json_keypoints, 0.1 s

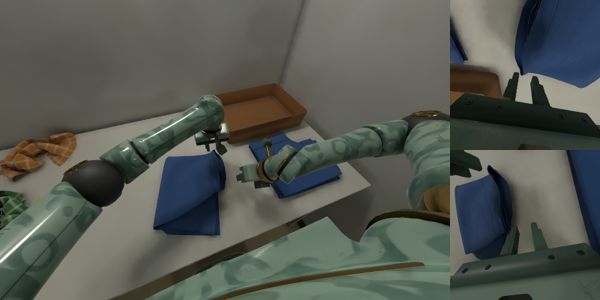R 361 -178 68, 42 27 -87, -7 -94 -33, 26. L 511 -110 94, 20 -4 -98, 15 99 -1, 26. Base. Head -20 52. Camera 144 -26 549, 58 -21 -78, -34 -94 0
{"right": {"points": [311.5, -210.1, 172.6, 363.0, -156.0, 75.9, 359.8, -199.4, 60.9]}, "left": {"points": [486.4, -104.9, 211.5, 514.4, -87.5, 93.9, 507.3, -132.9, 94.5]}, "base": [0.0, 0.0, 0.000], "head": [-0.352, 0.900]}

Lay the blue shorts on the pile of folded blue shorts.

{"right": {"points": [312.3, -196.3, 177.4, 363.1, -142.0, 79.9, 358.9, -189.4, 64.2]}, "left": {"points": [489.5, -95.4, 211.3, 516.5, -76.6, 93.2, 508.8, -126.0, 94.2]}, "base": [-0.1, 0.1, 0.000]}
